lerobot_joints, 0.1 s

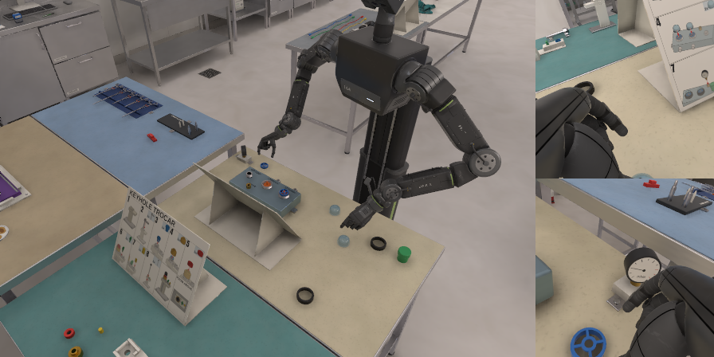R joints -37 53 -21 106 -32 -44 143, 286 -379 56, 37 24 -90, 55 -83 0, 36, tips 13 6 105, 12 73 106, 5 37 62, -8 34 55, -18 33 50. L joints -24 51 -25 117 6 -29 75, 340 209 116, 7 -46 -88, -99 -17 0, 32, tips 12 -9 105, 12 -69 105, 6 -37 62, -8 -34 55, -18 -33 50. Torso joints 923. Base. Camera 1136 841 1154, -44 -63 -64, -81 59 -2
{"right_j1.pos": -36.9, "right_j2.pos": 53.3, "right_j3.pos": -21.5, "right_j4.pos": 105.7, "right_j5.pos": -32.4, "right_j6.pos": -43.6, "right_j7.pos": 143.3, "right_grip.pos": 45, "right_thumb_x.pos": 13.0, "right_thumb_y.pos": 5.8, "right_thumb_z.pos": 104.7, "right_index_x.pos": 12.4, "right_index_y.pos": 72.8, "right_index_z.pos": 105.7, "right_middle_x.pos": 5.3, "right_middle_y.pos": 36.9, "right_middle_z.pos": 62.2, "right_ring_x.pos": -8.4, "right_ring_y.pos": 33.6, "right_ring_z.pos": 55.4, "right_little_x.pos": -17.9, "right_little_y.pos": 32.9, "right_little_z.pos": 50.1, "left_j1.pos": -23.7, "left_j2.pos": 51.2, "left_j3.pos": -25.2, "left_j4.pos": 117.1, "left_j5.pos": 5.9, "left_j6.pos": -28.9, "left_j7.pos": 74.9, "left_grip.pos": 39, "left_thumb_x.pos": 12.3, "left_thumb_y.pos": -9.0, "left_thumb_z.pos": 104.6, "left_index_x.pos": 12.3, "left_index_y.pos": -69.2, "left_index_z.pos": 105.4, "left_middle_x.pos": 5.6, "left_middle_y.pos": -37.0, "left_middle_z.pos": 62.1, "left_ring_x.pos": -8.3, "left_ring_y.pos": -33.6, "left_ring_z.pos": 55.3, "left_little_x.pos": -18.3, "left_little_y.pos": -32.8, "left_little_z.pos": 49.6, "t1.pos": 923.0, "forward.pos": 0.0, "left.pos": 0.0, "turn_left.pos": 0.0}

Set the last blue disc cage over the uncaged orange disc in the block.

{"right_j1.pos": -36.1, "right_j2.pos": 52.7, "right_j3.pos": -22.0, "right_j4.pos": 105.0, "right_j5.pos": -32.3, "right_j6.pos": -43.6, "right_j7.pos": 142.7, "right_grip.pos": 45, "right_thumb_x.pos": 12.8, "right_thumb_y.pos": 5.2, "right_thumb_z.pos": 104.6, "right_index_x.pos": 13.1, "right_index_y.pos": 72.8, "right_index_z.pos": 105.4, "right_middle_x.pos": 5.5, "right_middle_y.pos": 36.9, "right_middle_z.pos": 62.9, "right_ring_x.pos": -8.8, "right_ring_y.pos": 33.7, "right_ring_z.pos": 55.4, "right_little_x.pos": -17.2, "right_little_y.pos": 32.9, "right_little_z.pos": 49.6, "left_j1.pos": -23.7, "left_j2.pos": 51.2, "left_j3.pos": -25.2, "left_j4.pos": 117.0, "left_j5.pos": 5.9, "left_j6.pos": -28.9, "left_j7.pos": 74.9, "left_grip.pos": 39, "left_thumb_x.pos": 12.1, "left_thumb_y.pos": -9.0, "left_thumb_z.pos": 104.6, "left_index_x.pos": 12.3, "left_index_y.pos": -69.4, "left_index_z.pos": 105.4, "left_middle_x.pos": 5.6, "left_middle_y.pos": -37.0, "left_middle_z.pos": 62.2, "left_ring_x.pos": -8.4, "left_ring_y.pos": -33.6, "left_ring_z.pos": 54.6, "left_little_x.pos": -18.1, "left_little_y.pos": -32.8, "left_little_z.pos": 49.6, "t1.pos": 923.1, "forward.pos": 0.0, "left.pos": -0.1, "turn_left.pos": 0.0}
